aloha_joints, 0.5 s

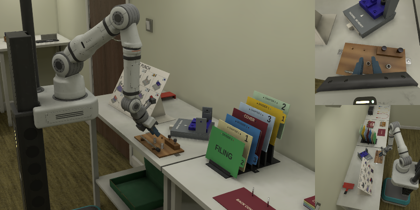R joints 57 49 133 111 39 -4, 384 -253 58, 59 17 -79, 27 -96 0, 24. Torso joints 602. Base. Camera -389 -1879 850, 41 85 -34, 90 -43 0
[0.987, 0.857, 2.329, 1.930, 0.679, -0.066, 0.22, 0.602, 0.000, 0.000, 0.000]

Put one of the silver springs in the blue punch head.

[0.992, 0.923, 2.303, 1.972, 0.695, -0.127, 0.22, 0.602, 0.000, 0.000, 0.000]
